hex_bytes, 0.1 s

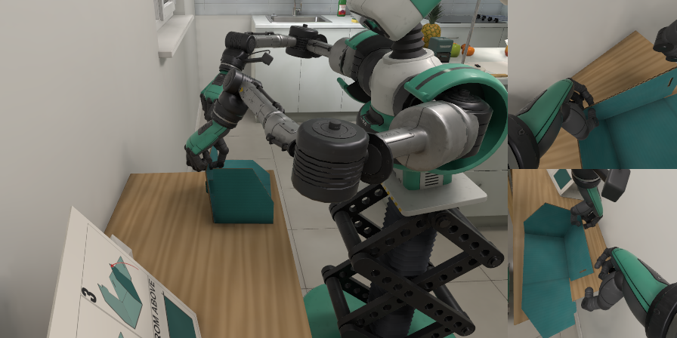R -79 387 959, 4 100 2, -61 4 -80, 27, tips 16 17 106, 16 76 107, 6 43 75, -10 40 66, -21 39 60. L -102 432 780, 13 99 3, 98 -13 13, 0, tips 17 -38 104, 20 -52 108, 6 -45 63, -10 -43 56, -22 -42 51. Base. Camera 555, 0 48 88, 100 -1 0

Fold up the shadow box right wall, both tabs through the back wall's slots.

7E87B3812778800745B61800800800800800800800800800800800800800800800800800800800800800FFA800800800800800800800800800800800800800800800800800800
